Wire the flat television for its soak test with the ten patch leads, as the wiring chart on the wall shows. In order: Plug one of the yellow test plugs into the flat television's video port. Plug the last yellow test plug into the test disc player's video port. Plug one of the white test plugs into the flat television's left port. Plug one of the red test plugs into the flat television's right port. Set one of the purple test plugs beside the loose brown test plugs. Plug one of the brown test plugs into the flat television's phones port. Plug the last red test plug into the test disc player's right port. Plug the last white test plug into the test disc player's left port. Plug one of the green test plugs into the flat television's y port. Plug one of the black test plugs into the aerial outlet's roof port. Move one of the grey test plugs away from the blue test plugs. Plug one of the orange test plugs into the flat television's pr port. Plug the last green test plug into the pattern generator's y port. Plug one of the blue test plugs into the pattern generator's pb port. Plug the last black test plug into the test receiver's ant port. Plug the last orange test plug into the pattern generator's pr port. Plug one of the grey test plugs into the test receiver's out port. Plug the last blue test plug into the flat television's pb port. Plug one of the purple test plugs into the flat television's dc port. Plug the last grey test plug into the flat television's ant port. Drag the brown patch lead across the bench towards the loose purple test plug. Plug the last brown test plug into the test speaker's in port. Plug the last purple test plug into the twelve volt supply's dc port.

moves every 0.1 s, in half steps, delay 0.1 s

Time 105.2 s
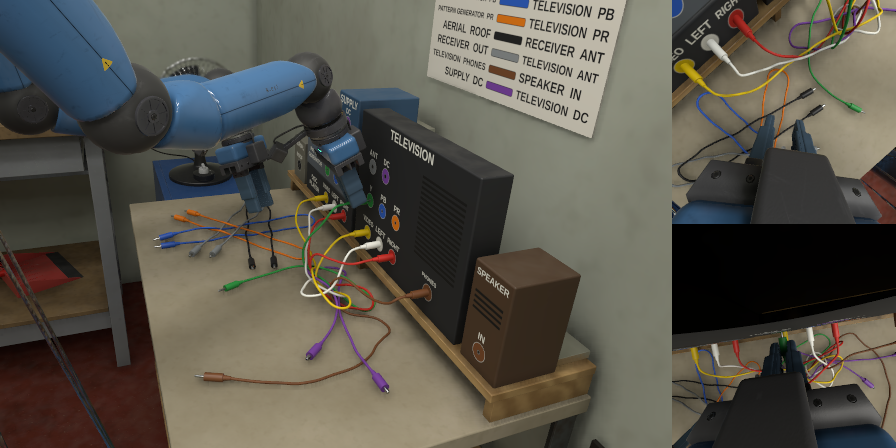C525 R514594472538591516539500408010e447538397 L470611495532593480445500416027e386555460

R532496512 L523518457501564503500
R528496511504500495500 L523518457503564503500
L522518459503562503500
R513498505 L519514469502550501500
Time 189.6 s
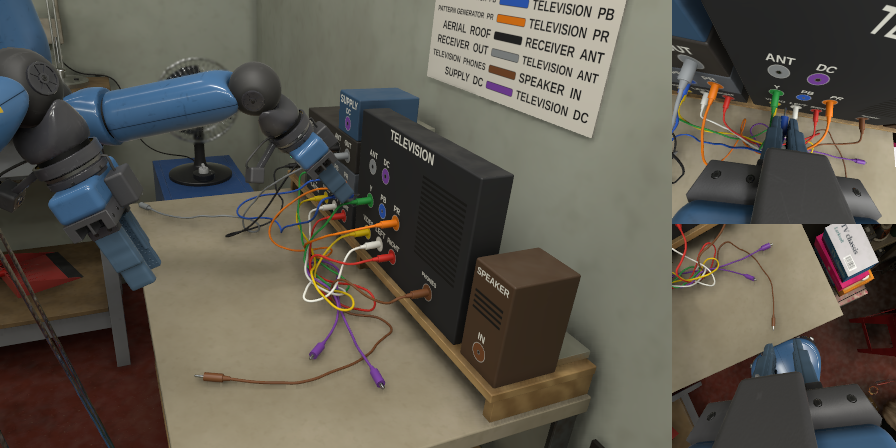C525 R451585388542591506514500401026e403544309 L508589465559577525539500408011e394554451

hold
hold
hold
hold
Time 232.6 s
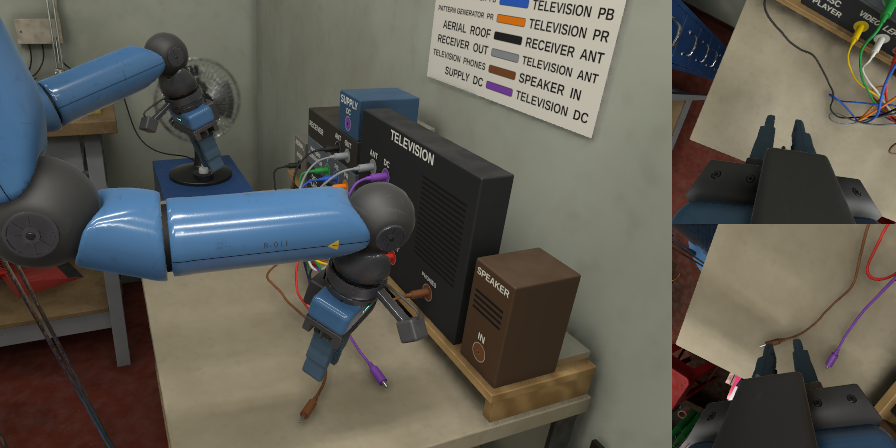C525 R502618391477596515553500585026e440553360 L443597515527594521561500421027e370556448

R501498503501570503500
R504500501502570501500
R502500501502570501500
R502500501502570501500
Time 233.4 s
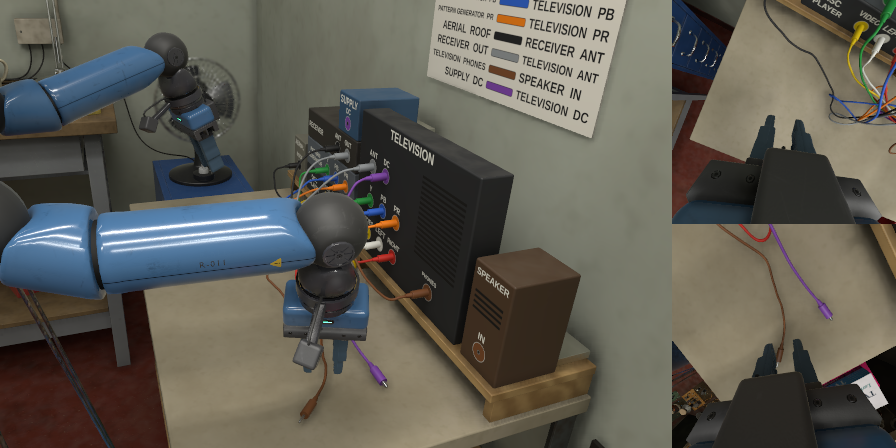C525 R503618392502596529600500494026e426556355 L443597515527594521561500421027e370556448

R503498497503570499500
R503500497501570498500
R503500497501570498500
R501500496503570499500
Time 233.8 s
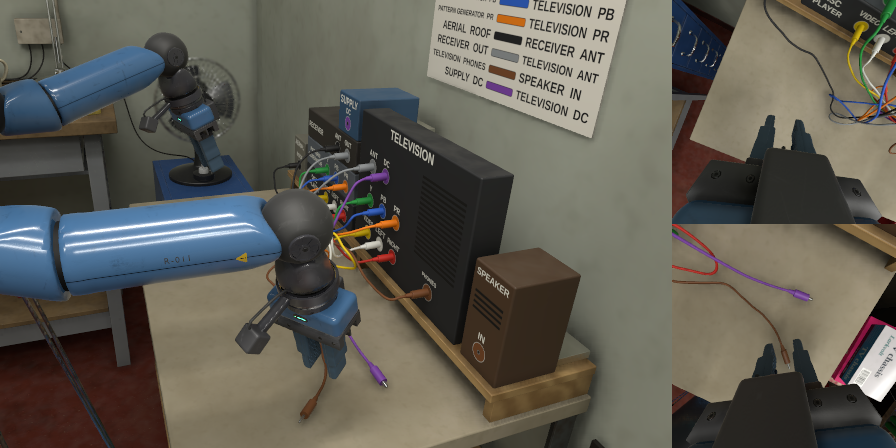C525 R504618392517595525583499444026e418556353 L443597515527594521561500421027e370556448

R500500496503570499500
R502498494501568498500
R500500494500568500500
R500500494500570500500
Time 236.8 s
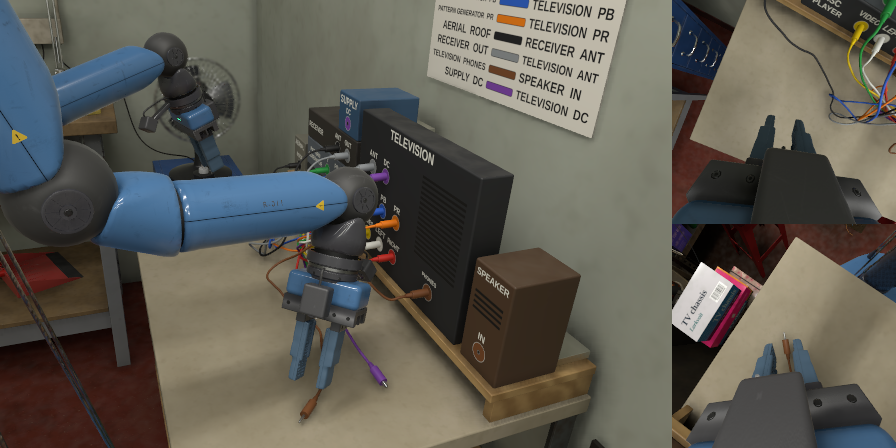C525 R499621386484590459407500538026e442551369 L443597515527594521561500421027e370556448

R499540502479502509500
R499532502488500504500
R498520499
R498506499500500500473
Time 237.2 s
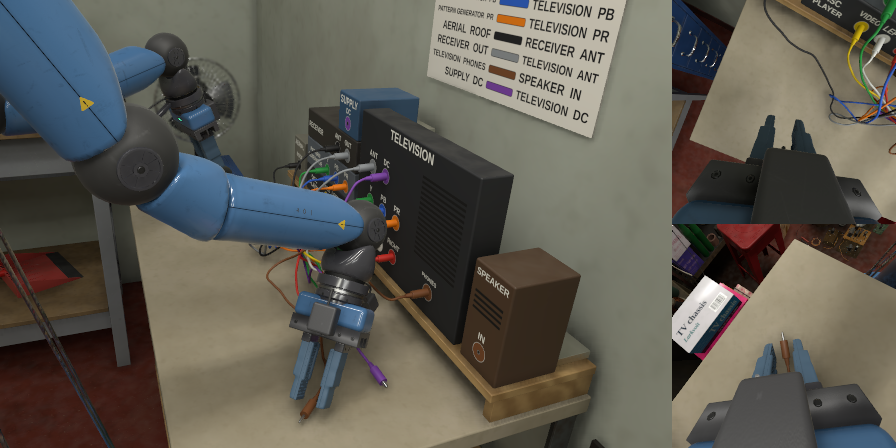C525 R499630386477581446408500539026e454544378 L443597515527594521561500421027e370556448

hold
hold
hold
hold
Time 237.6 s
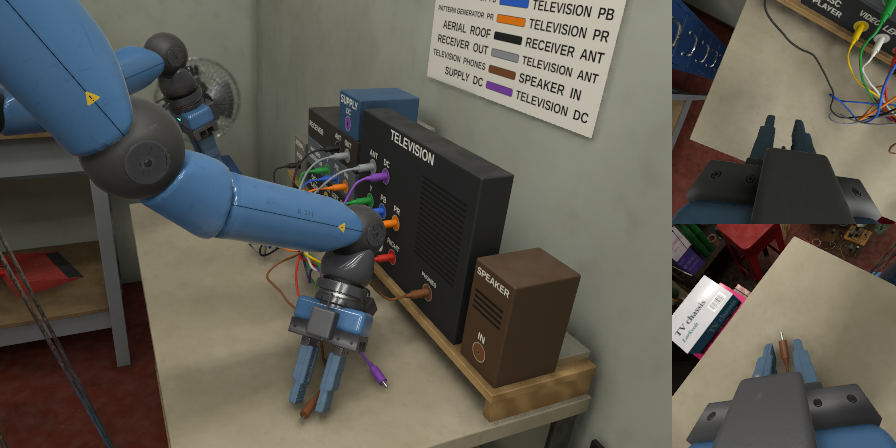C525 R499630386477581446408500539021e454544378 L443597515527594521561500421027e370556448

hold
hold
R501486498505498498500
R501468498515498495500
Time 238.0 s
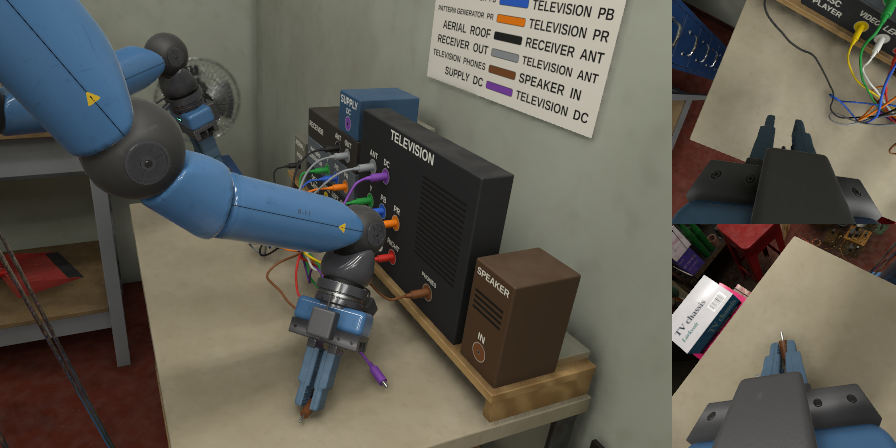C525 R499630386477581446408500539010e454544378 L443597515527594521561500421027e370556448

R501458496520494493500
R512452492517474494500
R524452488514452497500
R533464487507440498500
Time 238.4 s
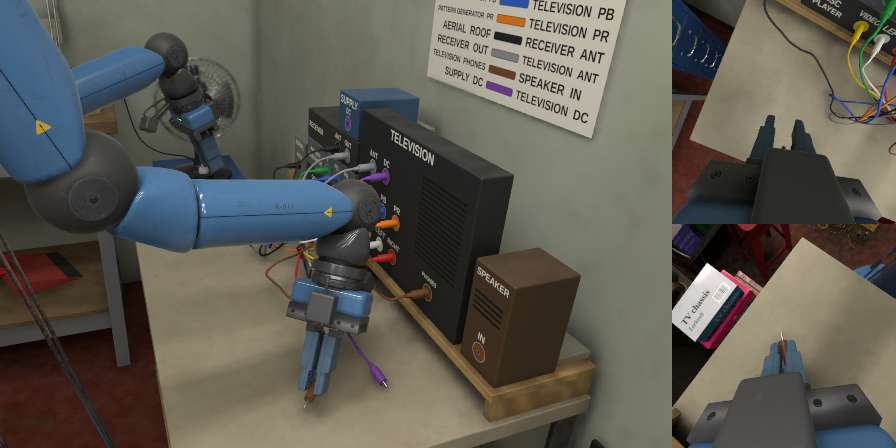C525 R500622386486588455405500530010e443550370 L443597515527594521561500421027e370556448

R537478487498434499500
R538484489494430500500
R538484489494430498500
R540482490494430498500
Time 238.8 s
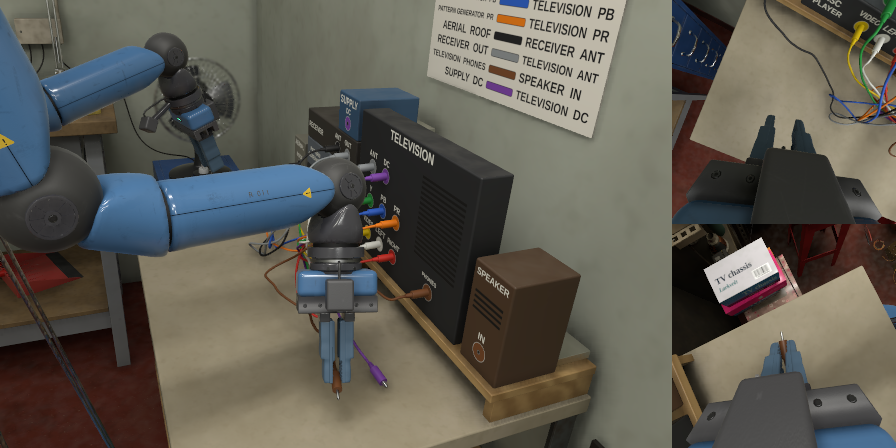C525 R508616383508589455402500481010e437553366 L443597515527594521561500421027e370556448

R538482491494430498500
R537484493495432496500
R537484493498432495500
R538484495498430495500
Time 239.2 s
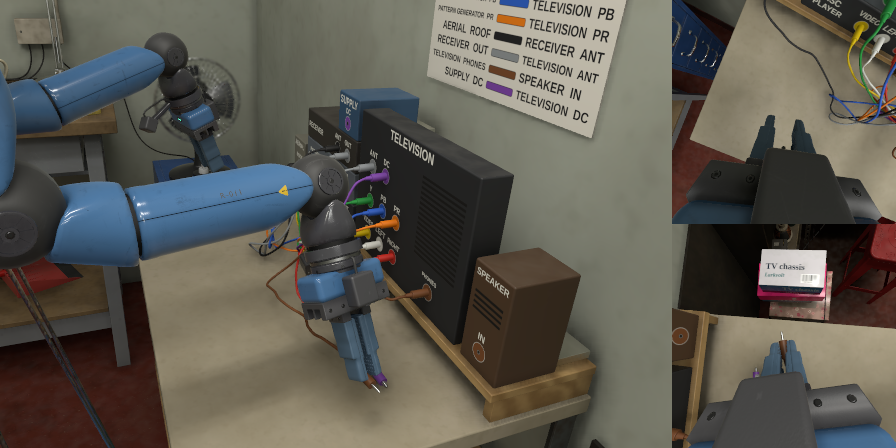C525 R517612381532587463425500434010e430555361 L443597515527594521561500421027e370556448

R536484497496430494500
R536484497498430495500
R533482498498432495500
R533482498498432493500
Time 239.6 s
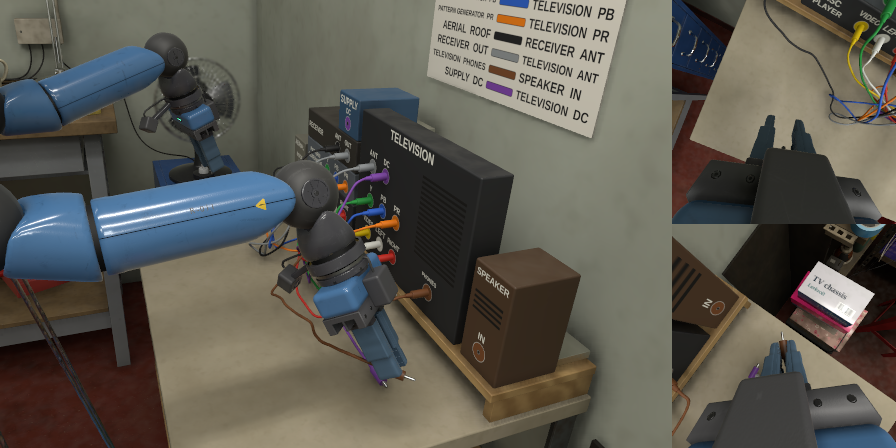C525 R525609380550585484469500405010e423556356 L443597515527594521561500421027e370556448

R532484500500430496500
R541488505500432496500
R550492509500438494500
R551502513501460496500
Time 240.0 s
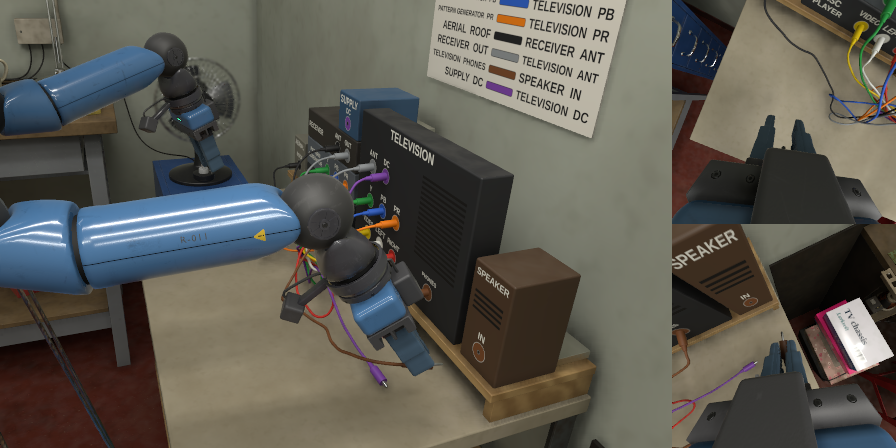C525 R533605380555583512520500402010e423556354 L443597515527594521561500421027e370556448

R547508516500482500500
R527506513
R507500505
hold
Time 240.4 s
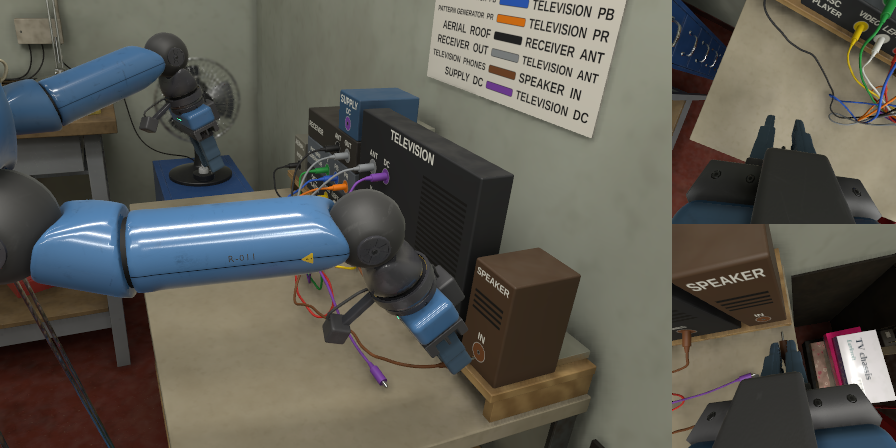C525 R542606383552582522539500408010e433555355 L443597515527594521561500421027e370556448

hold
hold
hold
hold
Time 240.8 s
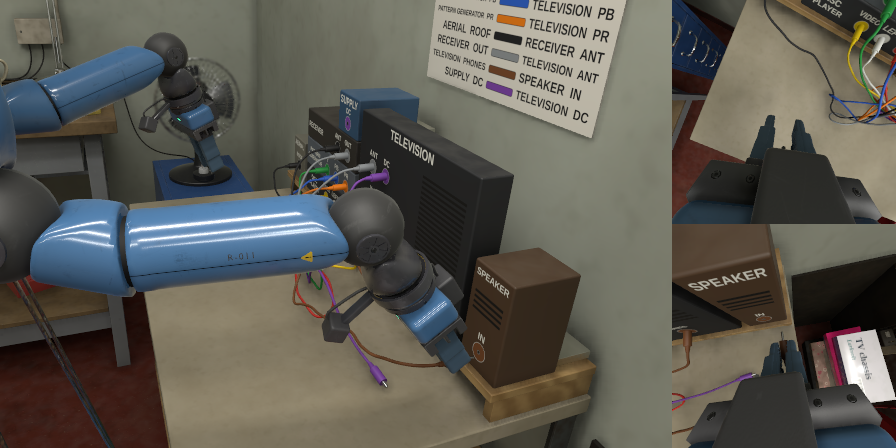C525 R542606383553582522539500408010e433555355 L443597515527594521561500421027e370556448

hold
R502510516501500498500
R504520529
R506524534
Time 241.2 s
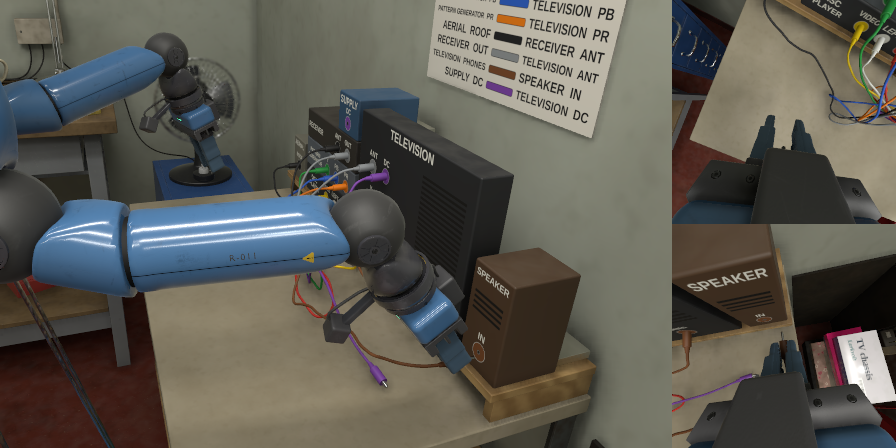C525 R542607385553582522539500408010e433555356 L443597515527594521561500421027e370556448

R508522535501500498500
R513514527
R519506518
R520500510
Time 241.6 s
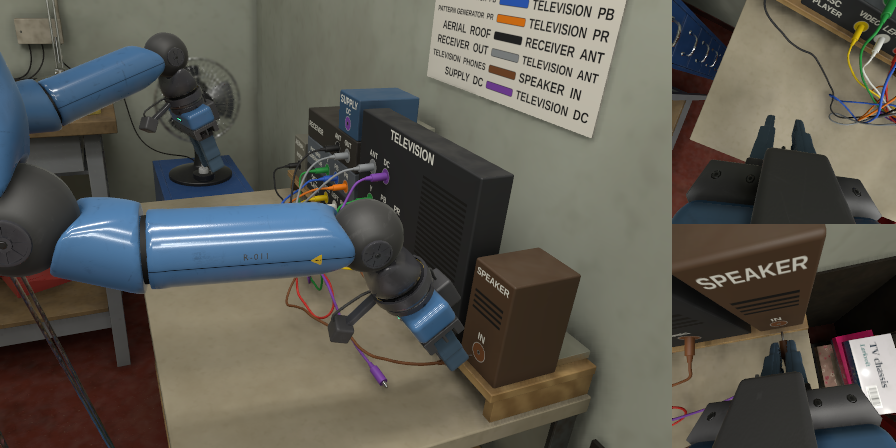C525 R544612392554581522539500408010e436554358 L443597515527594521561500421027e370556448

R519498507
R519498507
R522498509
R524498509501500498500
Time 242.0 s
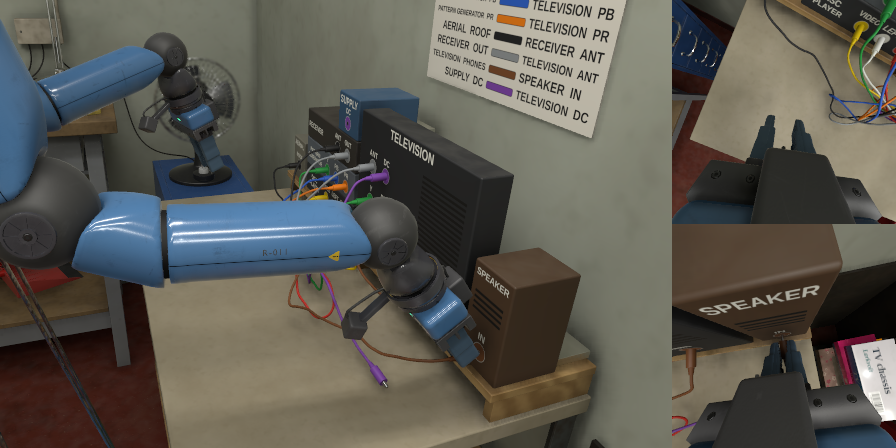C525 R548612393553582522539500408010e441553359 L442597515527594521561500421027e370556448

R528496511
R526496510
R519496507
R512498502
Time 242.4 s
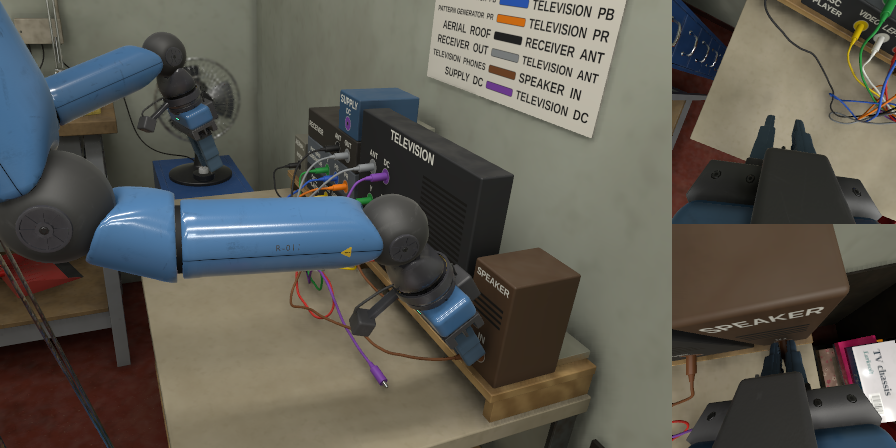C525 R550612394552583522539500408010e444552360 L442597514527594521561500421027e370556448

R504500500
R502500501
R502498501501500498500
R504498501
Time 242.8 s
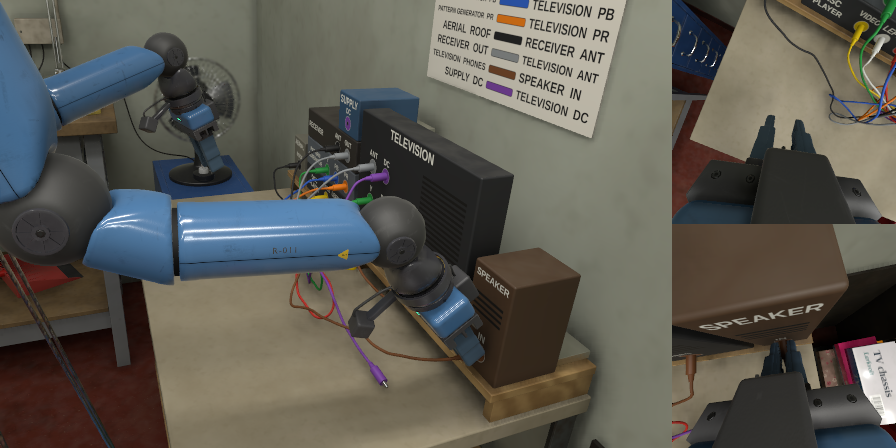C525 R550612394553582522539500408010e442552360 L443597515527594521561500421027e370556448

hold
hold
hold
R504498501501500498512
hold
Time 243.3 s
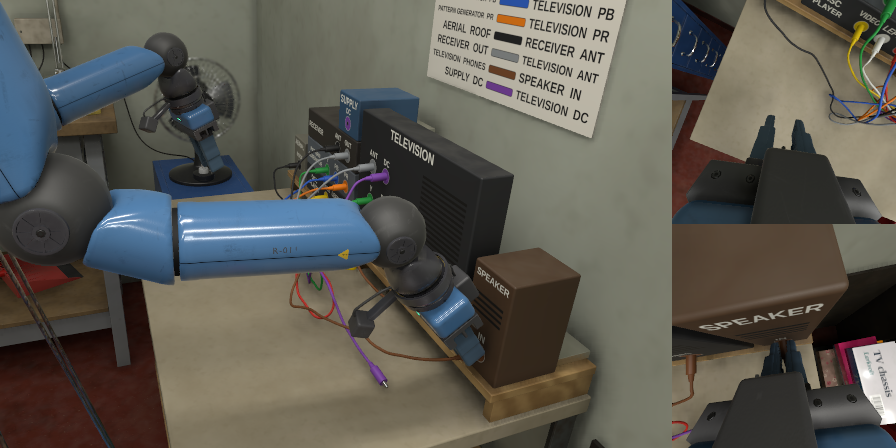C525 R550612394553582522539500408010e442552360 L443597515527594521561500421027e370556448

hold
hold
R502500501
hold
R498498499
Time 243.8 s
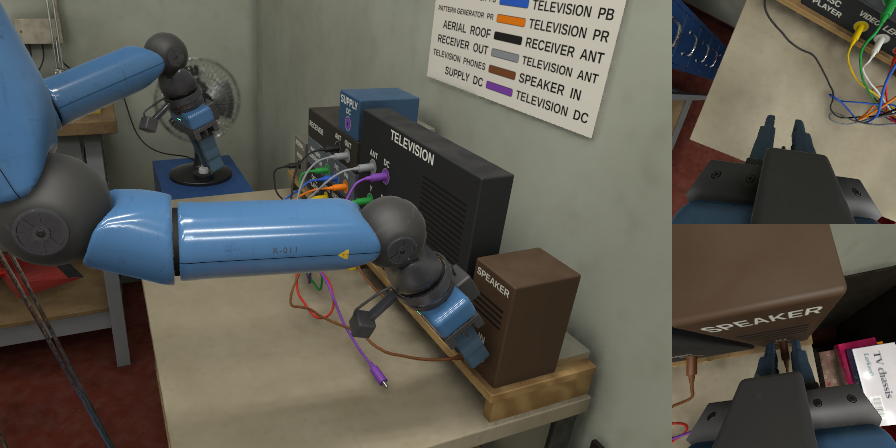C525 R550612394554581523539500408022e442552360 L443597515527594521561500421027e370556448

R485484494
R467468485500500500505
R445460477499506502500
R428462470498516506500
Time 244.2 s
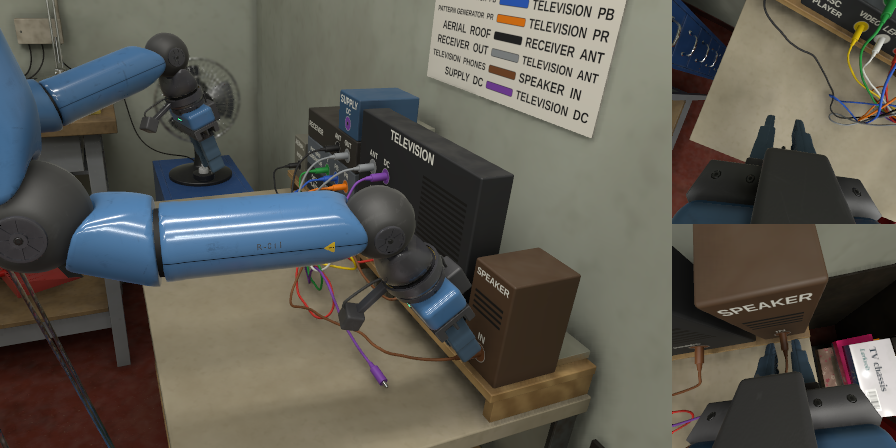C525 R545607392554581522538500408022e438553358 L443597515527594521561500421027e370556448

R429476473495536513500
R437492480495552518500
R442500484498560521500
R442502484500564523500
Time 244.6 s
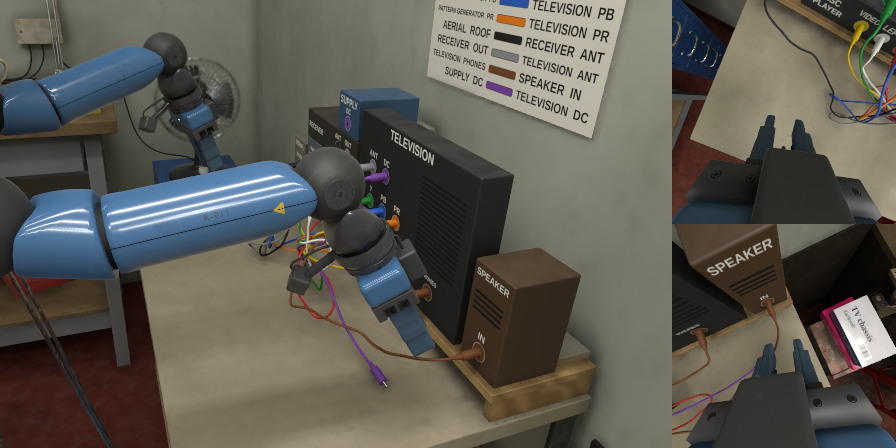C525 R530603387549587505509500400027e427556356 L442597515527594521561500421027e370556448

R443502487502564522500
R443506491505564521500
R449514500505564519500
R458524509506564517500
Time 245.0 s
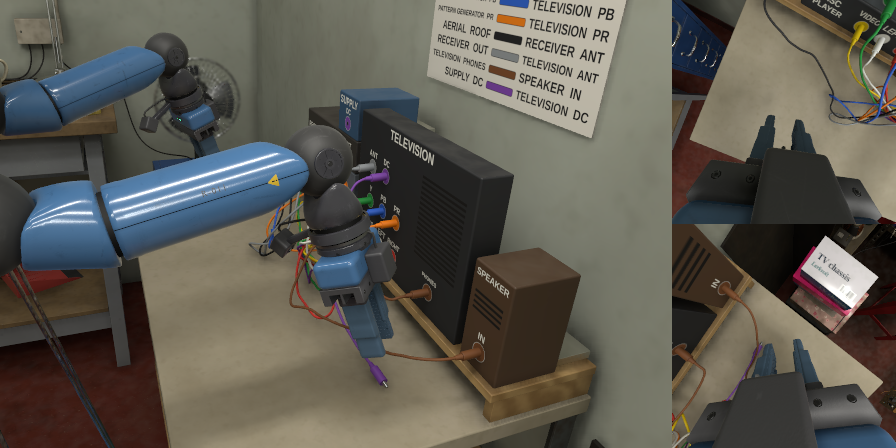C525 R517604384532594487462501408027e426556357 L443597515527594521561500421027e370556448

R466536521508564514500
R473544530509564510500
R478548534510564508500
R478548534510562508500
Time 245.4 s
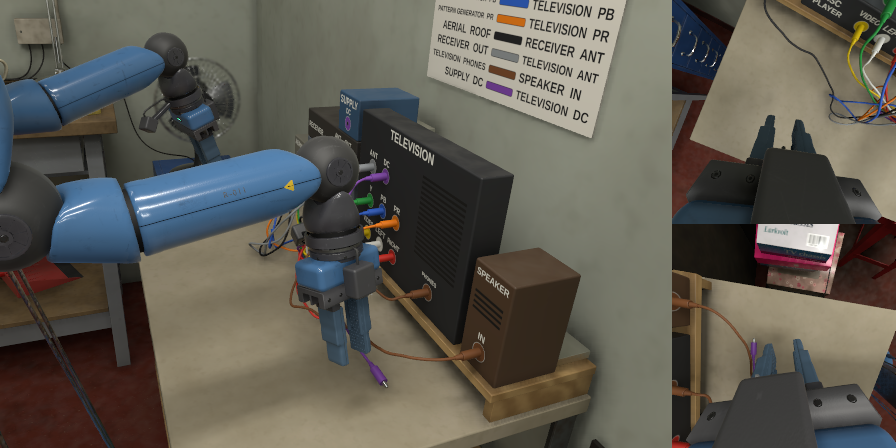C525 R510612390516597482423500437027e431555360 L443597515527594521561500421027e370556448

R481538527509550505500
R488526521507534503500
R494514510504518501500
hold
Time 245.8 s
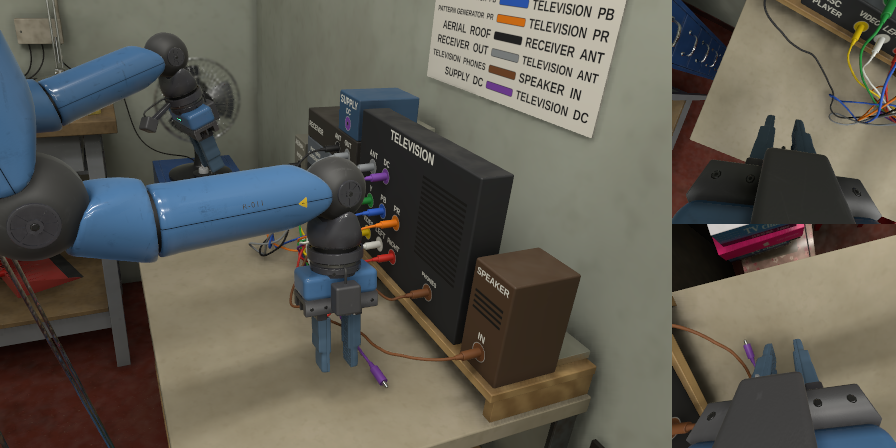C525 R507620395506598483406500466027e435554364 L443597515527594521561500421027e370556448

hold
hold
hold
R506516500496496499497
R514532503493492497500
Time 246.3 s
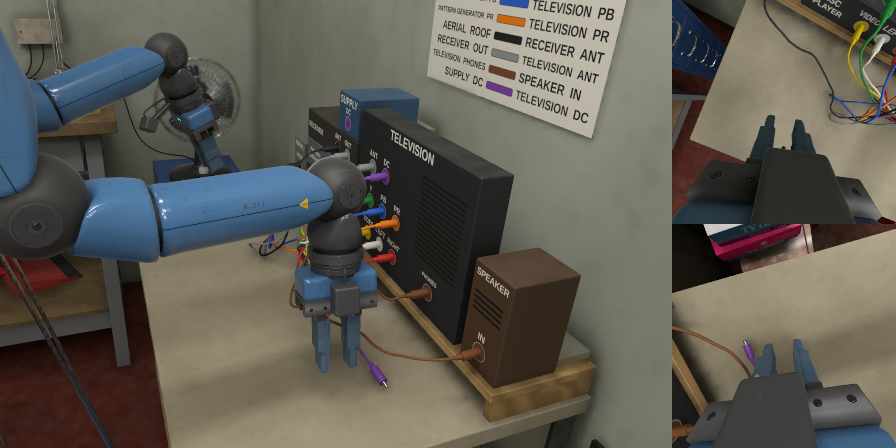C525 R507621395506598483406500466027e435554364 L443597515527594521561500421027e370556448

R525530512494494498500
R535522520497498497500
R540510524
R542502525
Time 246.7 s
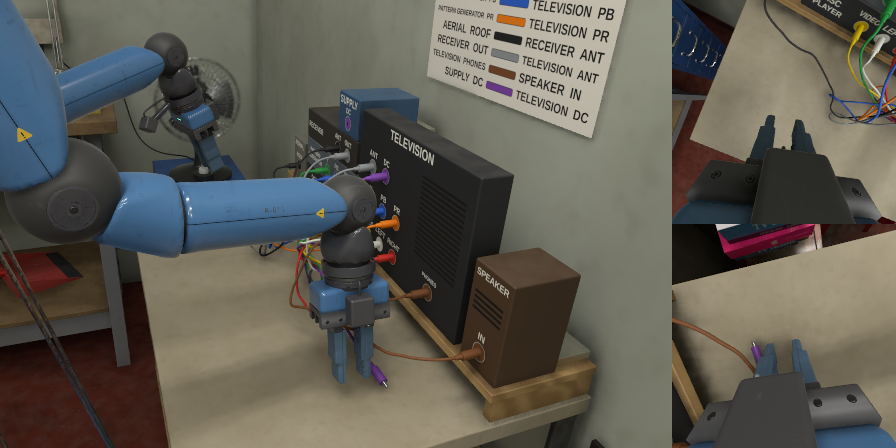C525 R513627398508597479407500463024e442551368 L443597515527594521561500421027e370556448

R540498524500500500500
R533498521
R519498512
hold
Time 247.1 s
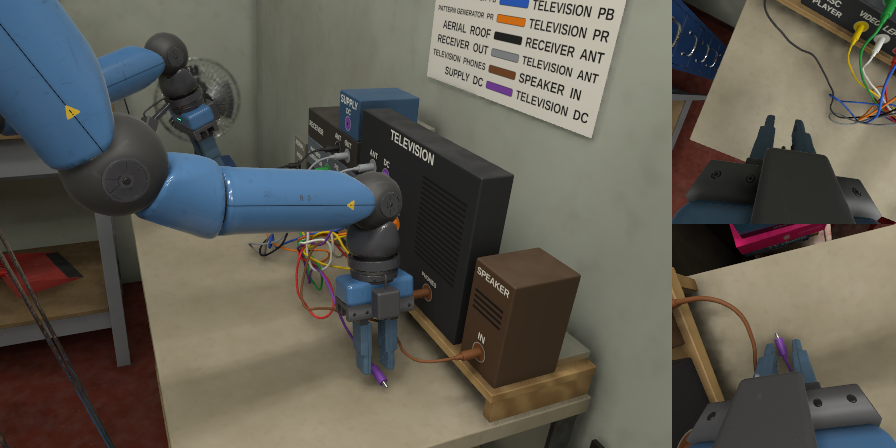C525 R521627403508597479407500463024e451547374 L443597515527594521561500421027e370556448

R500500500
hold
hold
hold
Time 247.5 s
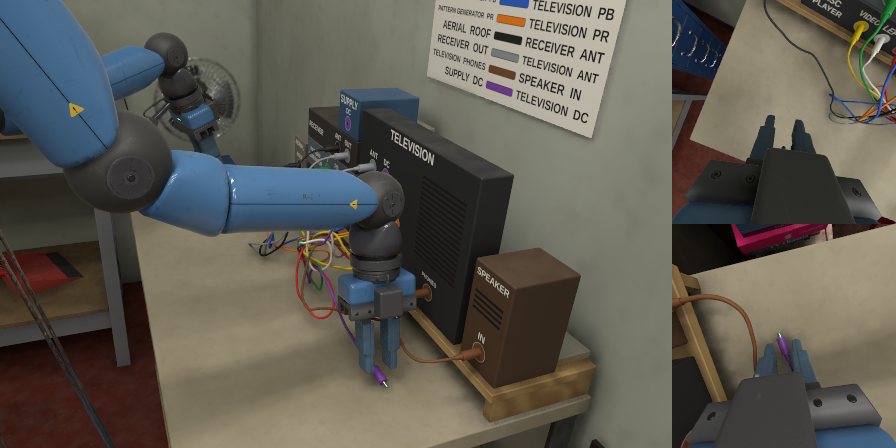C525 R522627403508597479407500463024e452546375 L443597515527594521561500421027e370556448

R500506500
R500514500
R500518500
R500516500502500501500
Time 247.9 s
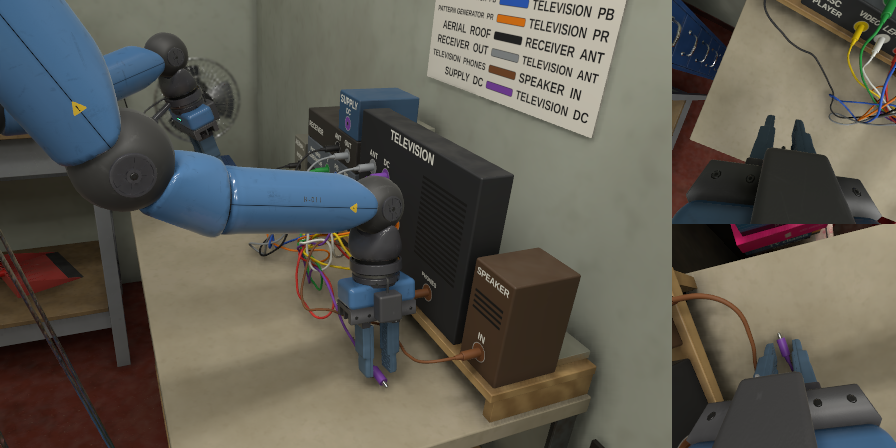C525 R522629403508597479407500463024e453546375 L443597515527594521561500421027e370556448

R500508500
R500500500500500500476
hold
hold
